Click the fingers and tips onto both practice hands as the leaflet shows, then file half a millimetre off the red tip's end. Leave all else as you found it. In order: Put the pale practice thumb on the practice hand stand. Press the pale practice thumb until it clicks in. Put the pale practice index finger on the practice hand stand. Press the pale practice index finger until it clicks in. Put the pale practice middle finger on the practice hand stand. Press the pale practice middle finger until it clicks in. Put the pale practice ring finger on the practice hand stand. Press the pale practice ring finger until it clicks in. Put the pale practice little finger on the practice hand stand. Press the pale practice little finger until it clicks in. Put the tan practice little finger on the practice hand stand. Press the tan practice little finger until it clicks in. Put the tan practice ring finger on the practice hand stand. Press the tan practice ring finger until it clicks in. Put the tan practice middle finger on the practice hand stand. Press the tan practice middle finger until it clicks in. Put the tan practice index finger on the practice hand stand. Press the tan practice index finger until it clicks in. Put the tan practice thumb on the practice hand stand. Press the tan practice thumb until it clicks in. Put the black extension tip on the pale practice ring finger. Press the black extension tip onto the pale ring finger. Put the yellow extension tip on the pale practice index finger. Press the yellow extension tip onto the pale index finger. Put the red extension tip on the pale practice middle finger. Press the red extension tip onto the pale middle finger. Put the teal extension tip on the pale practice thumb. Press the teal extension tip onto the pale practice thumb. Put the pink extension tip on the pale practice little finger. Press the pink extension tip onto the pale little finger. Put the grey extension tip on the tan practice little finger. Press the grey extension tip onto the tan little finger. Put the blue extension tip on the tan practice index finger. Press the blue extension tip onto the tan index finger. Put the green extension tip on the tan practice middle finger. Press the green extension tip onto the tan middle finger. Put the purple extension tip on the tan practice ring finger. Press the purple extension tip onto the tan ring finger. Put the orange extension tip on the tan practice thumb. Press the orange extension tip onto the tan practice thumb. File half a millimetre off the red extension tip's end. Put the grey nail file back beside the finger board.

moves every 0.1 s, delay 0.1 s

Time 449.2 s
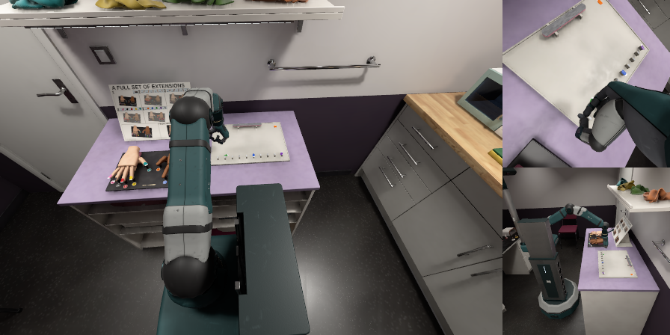C552 R449675430440580496580560506000t518534607i519553608m506544569e461576348 E406552

R498512501
R497520501
R497524501
R498520501
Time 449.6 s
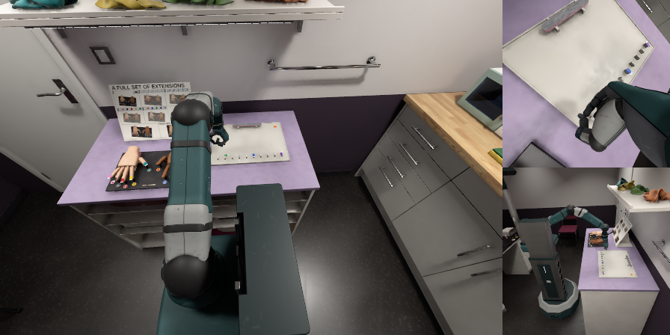C552 R449682431440580495580560506000t518534607i519553608m506544569e461579350 E406552

R499512501
R499506500
hold
hold
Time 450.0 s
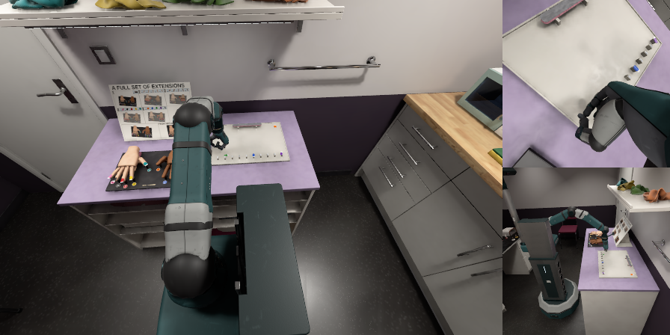C552 R448687431440580496580560506000t518534607i519553608m506544569e460582351 E406552

hold
Rt501502498i501498499
hold
hold
R501503500
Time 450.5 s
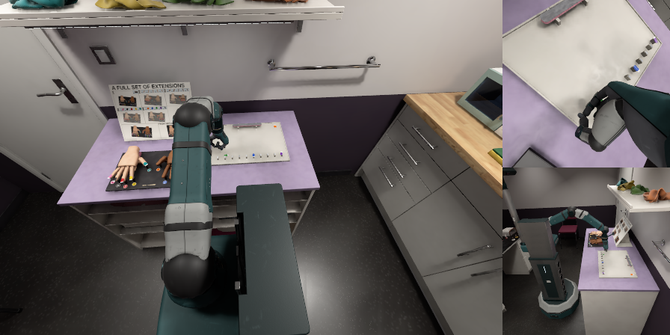C552 R448687431440580496580560506000t518534606i520554608m506544569e460582351 E406552

R501507501
R501512501
R501516501500501500500
R501516501
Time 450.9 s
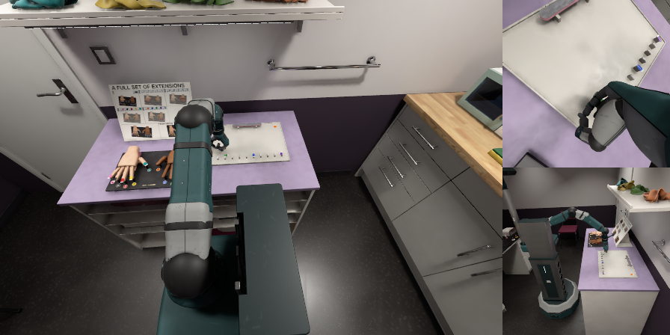C552 R448691431440580496580560506000t518535606i520554608m506544569e460585353 E406552

R501513501
R501509500
R500504500
R500504500
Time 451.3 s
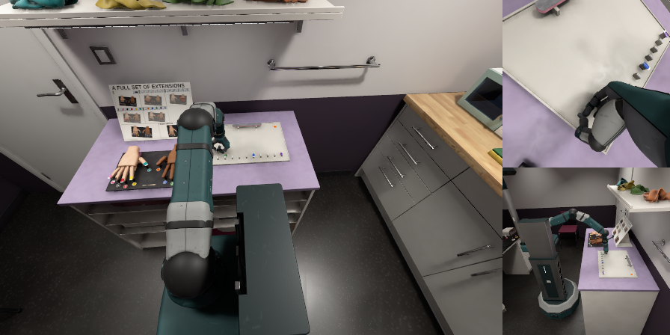C552 R449695432440580496580560506000t519534607i520553608m506544569e461587354 E406552

hold
hold
hold
R500500501500500500500
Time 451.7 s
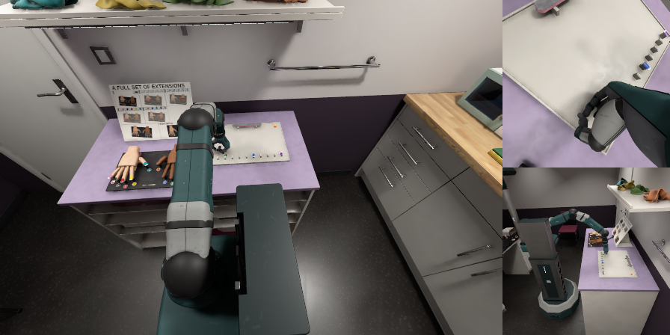C552 R449695432440580497580560506000t519534607i520552606m506544569e461588354 E406552

hold
hold
hold
Rt499502499
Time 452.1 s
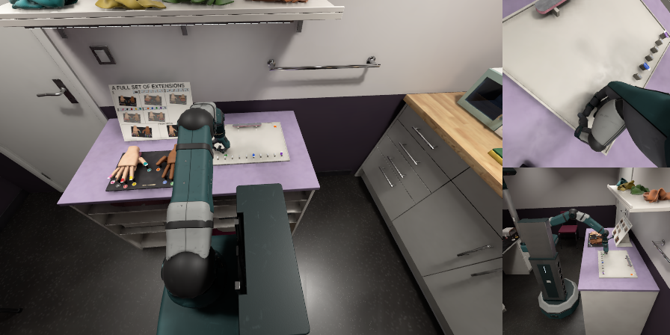C552 R449695432440580497580560506000t519534607i520552607m506544569e461587354 E406552

Rt500501499
Rt500499500i500501500
Rt500497500i500503500
Rt500495500i499505500
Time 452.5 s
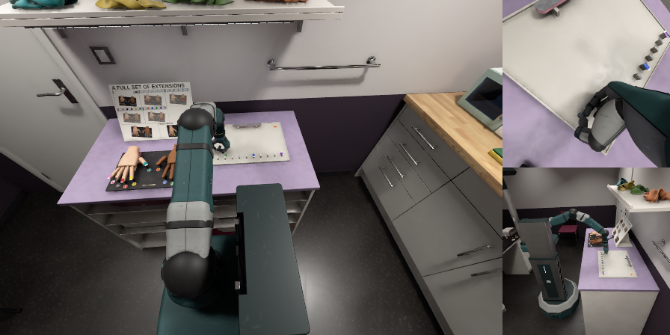C552 R449695432440580497580560506000t519533607i520552606m506544569e461588354 E406552

Rt500497500
Rt501500500i499505501
R500501499t500501500
Rt500501500i500505502
hold
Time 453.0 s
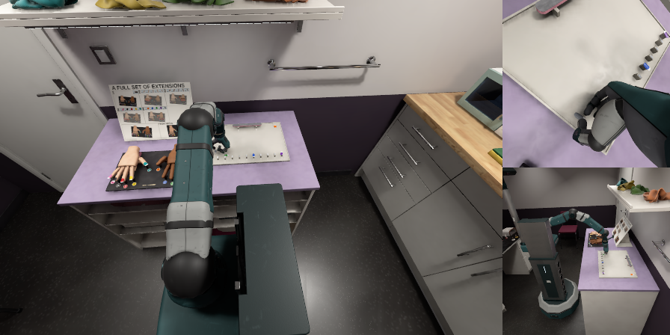C552 R449695432440580497580560506004t519530607i519555605m506544569e461587354 E406552

Ri500505503
Ri500505503
Ri500506503
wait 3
R501501500i499506503
R501496500499500500500
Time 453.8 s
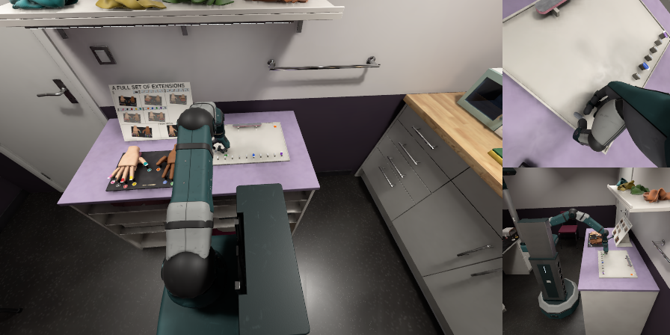C552 R449694432440580497580560506005t519531607i520557606m506544569e461587354 E406552

R502492499i499506502
R501490500
R500490500t499501500i499500499m500500502
R500495500m500500504
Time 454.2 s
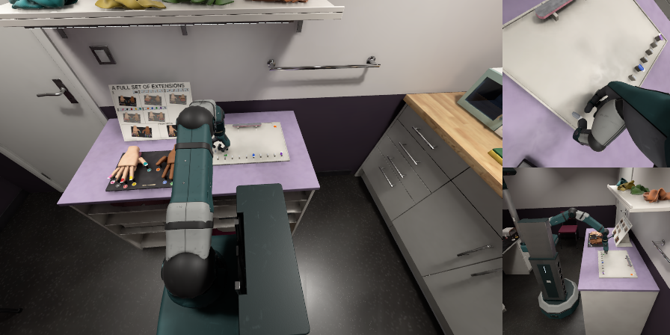C552 R449691432440580496580560506008t519531607i519563609m506544569e461585353 E406552

Rt499501499m500500504
Rm500500503
Rm500500502
Rt499494500i499506500
R499498499t498484503i497518501
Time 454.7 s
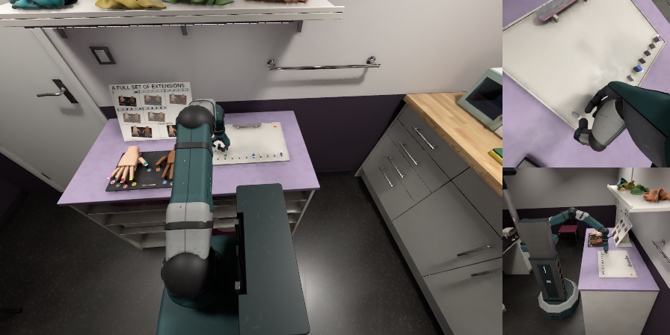C552 R449690432440580496580560505006t518532606i518562608m506543573e461585353 E406552

R497495499t496481508i498519506
R495491498500499500500t497485507i498514507
R493489498t499492504i499506504
R493488497500498500500
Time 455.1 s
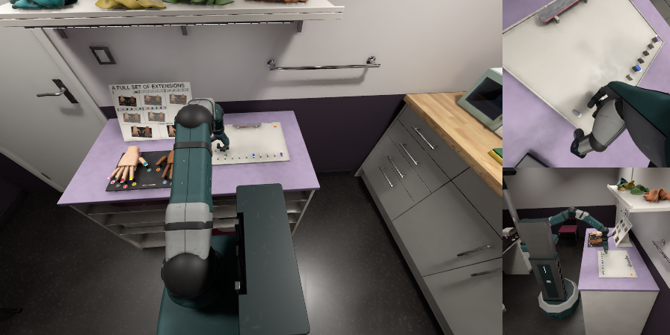C552 R448688431440580496580560506036t515512614i515583615m506543574e460582352 E406552

R493488497t499499500
R494490498t501500500
R496494499t501500500
R498497500500499500500
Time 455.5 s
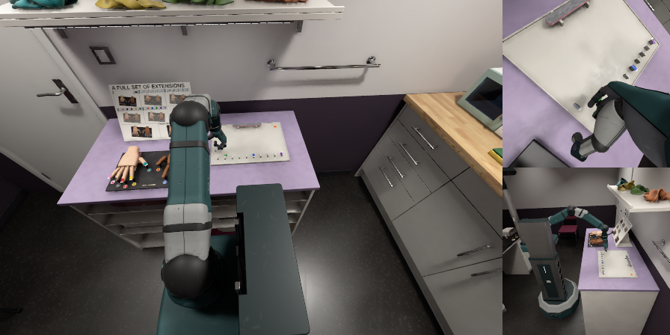C552 R445683430440580495580560507038t515510614i515583615m506543574e459580350 E406552

hold
hold
hold
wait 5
R501501500502494500500t501511493i502488493
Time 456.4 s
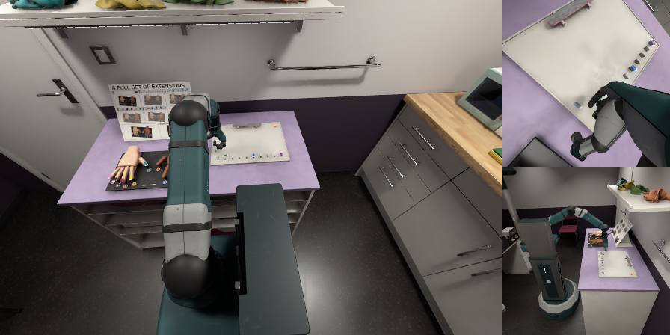C552 R445683430440580494579560508038t516510614i515583615m506543574e459580350 E406552

R502503500505487500500t501512492
R503505501510477499500t501510494i502491495
R503506502513469498500t500501498i500500498
R503506502515464495500t501508497i501492497m500500498
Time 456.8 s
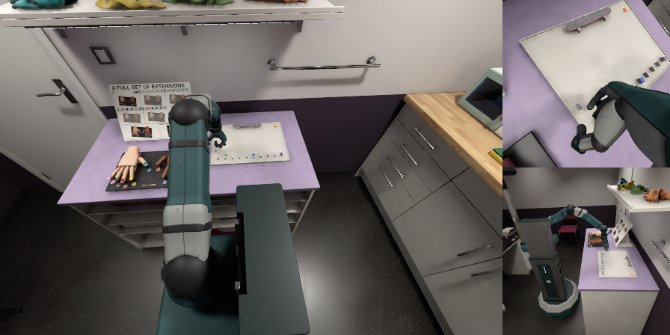C552 R446684430443581488574557534021t517522607i517572608m506543574e460578349 E406552

R503504502516462493500t500501500i500499500m500500501
R503503501516461490500t500502499i501496499m500501500
R502502501516461488500t500498501i500503501m500500501
R501502502517462486500
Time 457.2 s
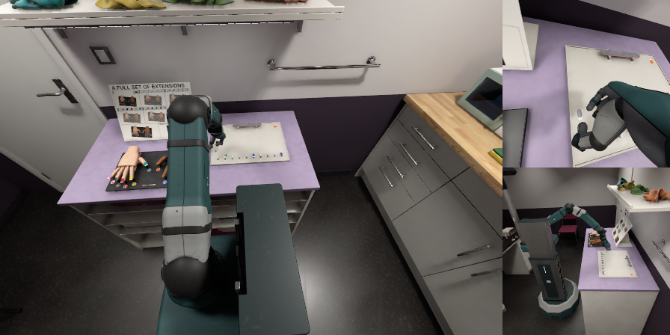C552 R448687431463591480546536581017t517525606i517568607m506544574e460574347 E406552

R501503501517463484500i499502501
R502506501516466483500
R502510501515469483500
R502512501511477486500
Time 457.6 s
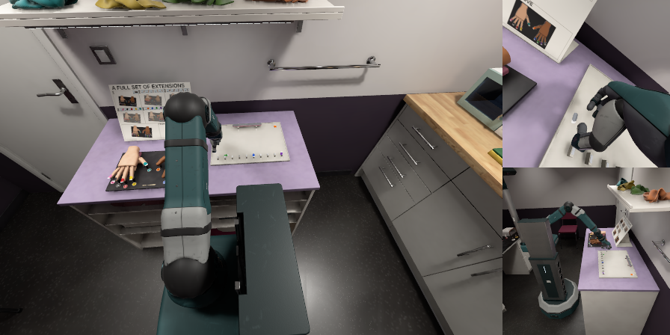C552 R450689432495600492502508600019t517524606i517570608m506543574e460572345 E406552

R502510501507485490500
R501506500504493495500
hold
R500500500500500500500
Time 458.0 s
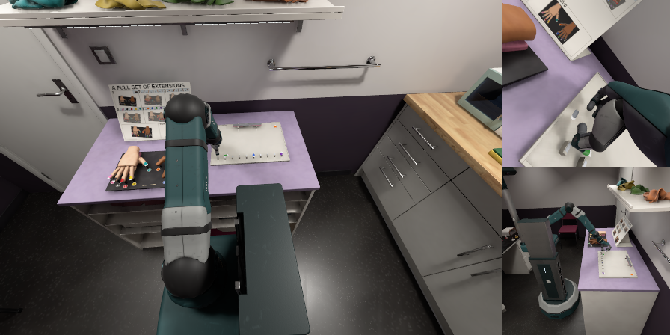C552 R451692432508600502483500598019t517524606i517570608m506543574e459573346 E406552

hold
hold
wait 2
R498498499495509506500t498489504i498511505
R497495497490519513500t498487507i498513507
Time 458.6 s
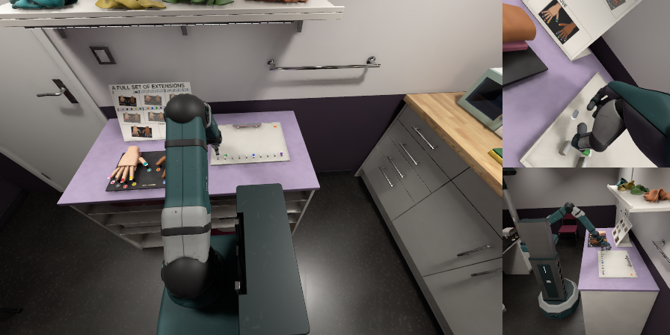C552 R451692433508600502483500599019t517524606i517570608m506543574e459573346 E406552

R496492497487529517500
R495490498484535519500
R495490499483538518500t499498502
R496490500483540516500
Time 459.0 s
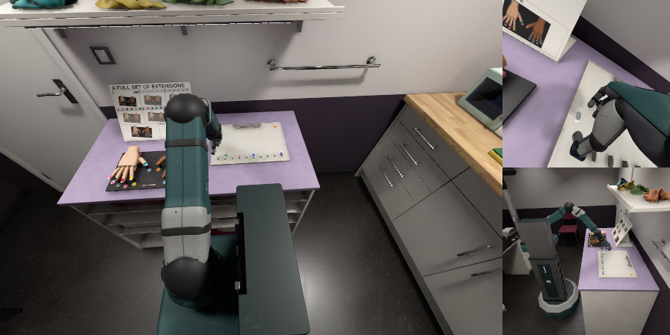C552 R448689431482597485520518596038t515511613i515583614m506543574e460573346 E406552

R496491501483541514500t501500500
R497492502483541511500t501500500
R498493503483541509500
R499493504484541506500
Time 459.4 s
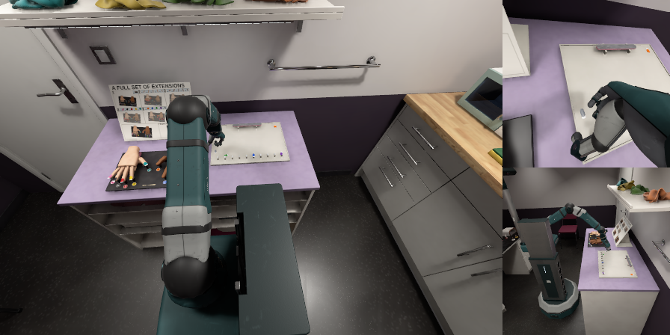C552 R445685431451586483562548562038t515510614i515583615m506543574e459575348 E406552

R499497504486537503500
R499503503488531501500
R499512502493518500500
R499517501497506500500
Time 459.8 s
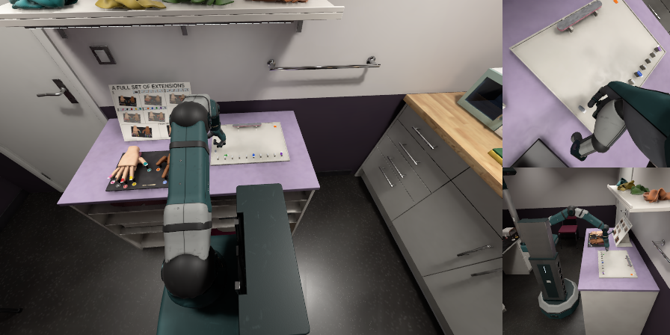C552 R444684433440580497580560506038t515510614i515583615m506543574e458584352 E406552

R499516500
R499511500
R499506500
R498502500
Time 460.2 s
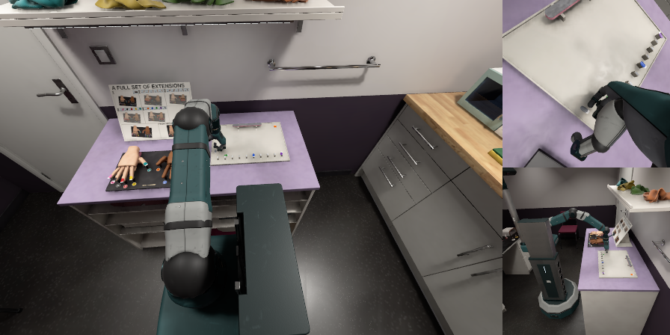C552 R444690433440580497580560504038t515510614i515583615m506543574e458587353 E406552

R497500499
R496500499500499500500
R495500499
R495500499500499500500
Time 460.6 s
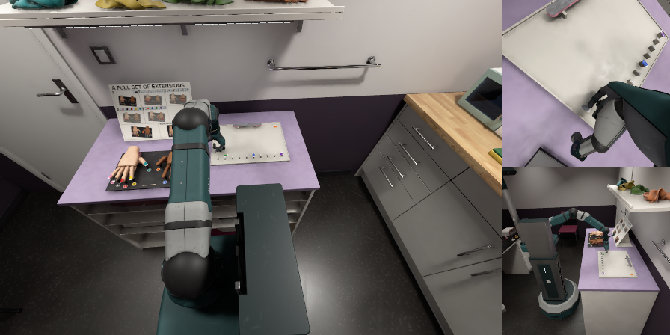C552 R443691433440580497580560504038t515510614i515583615m506543574e458587353 E406552

R495500499
R494500500501499500500
R495500500
R496500500500499500500
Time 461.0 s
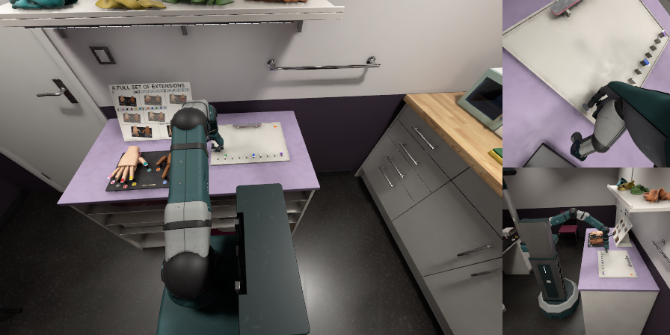C552 R440691433440580496580560506038t515510614i515583615m506543574e456587353 E406552

hold
hold
hold
hold
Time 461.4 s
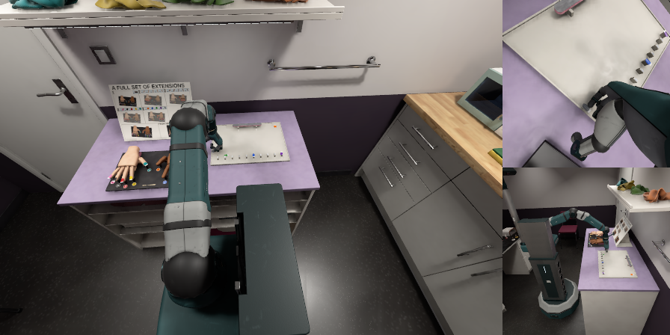C552 R439691433440580496580560506038t515510614i515583615m506543574e456587353 E406552

hold
hold
Ri501500501
hold
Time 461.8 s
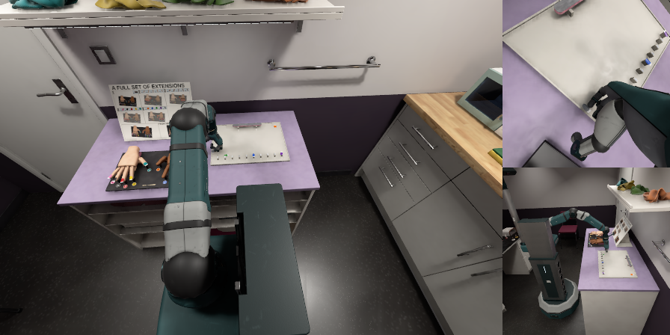C552 R439691433440580496580560506038t515510614i515583615m506543574e456587353 E406552

R499500499
Ri500501500
R498500500
R498500500
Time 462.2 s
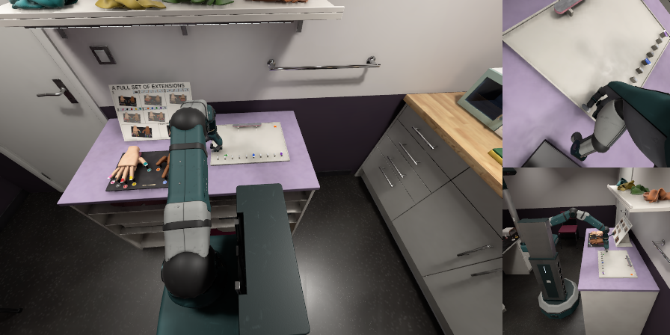C552 R439691433440580496580560506038t515510614i516583615m506543574e456587353 E406552

R498500500
R498499500500499500500
hold
R499499500i499499500
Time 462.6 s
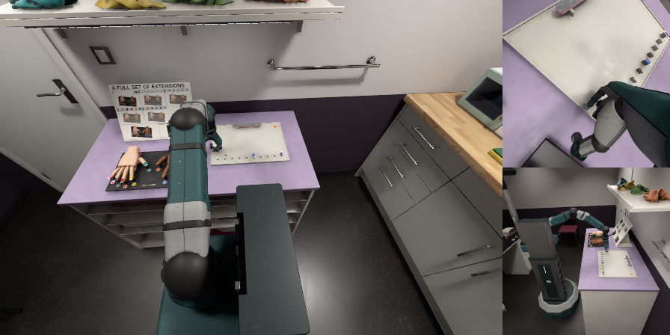C552 R439690433440580495580560507039t515510614i515585615m506543574e455587353 E406552

R499499499
R499499499
R499499500i500499500
R498499500
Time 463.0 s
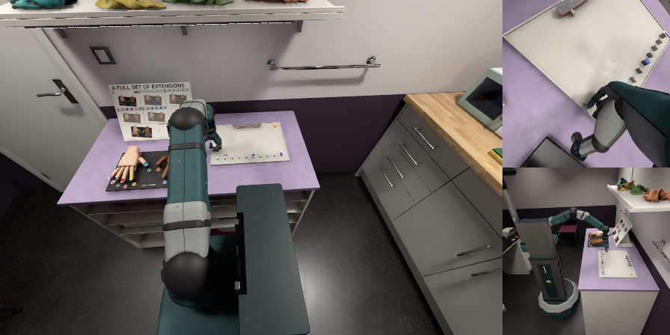C552 R438690433440580495580560507039t515510614i515584615m506543574e455586353 E406552

hold
R499499500
hold
R499499500
